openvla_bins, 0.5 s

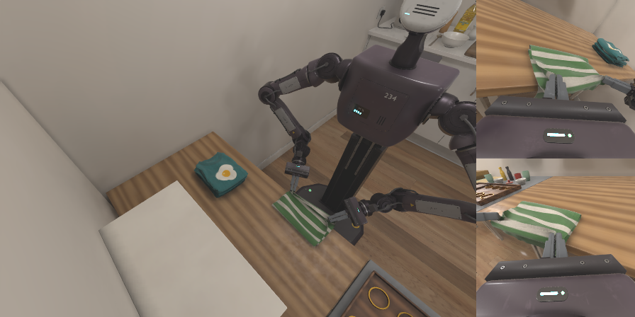R 258 143 1065, -29 89 -35, -95 -21 23, 2. L 393 254 953, -92 36 14, -29 -89 35, 2. Base. Camera 1725, -3 -66 -75

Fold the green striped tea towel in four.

131 128 132 125 127 129 0 131 131 133 128 125 131 5 128 128 128
